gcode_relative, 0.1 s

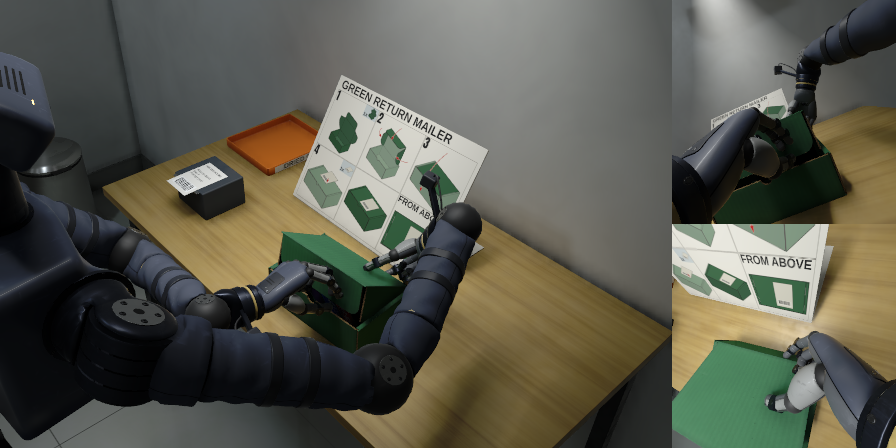R 596 -186 101, -52 65 -56, 74 2 -67, 44, tips 17 6 124, 15 87 125, 7 43 73, -10 41 65, -22 39 59. L 464 -180 115, 68 -33 -66, -70 -2 -71, 11, tips 16 -32 124, 24 -60 125, 6 -57 124, -10 -40 66, -21 -39 59. Base. Camera -173 -785 963, 58 54 -61, 68 -73 1

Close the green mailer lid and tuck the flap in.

T1 G91 G1 X-1.1 Y0.2 Z-1.5 A-0.6 B-2.9 C0.7 S26.4
T1 M100 (thumb) 0.1 -1.9 0.0
T1 M100 (index) 0.1 1.8 0.0
T1 M100 (middle) 0.0 0.0 -1.6
T1 M100 (ring) 0.0 0.0 -1.6
T1 M100 (little) 0.5 0.5 -1.5
T2 G91 G1 X-3.0 Y0.1 Z-4.6 A0.1 B3.2 C0.0 S6.4
T2 M100 (thumb) 0.0 -5.4 -1.0
T2 M100 (index) -0.5 2.5 -0.5
T2 M100 (middle) -0.1 2.1 -0.7
T2 M100 (ring) 0.0 0.1 -2.2
T2 M100 (little) -0.3 0.0 -1.5
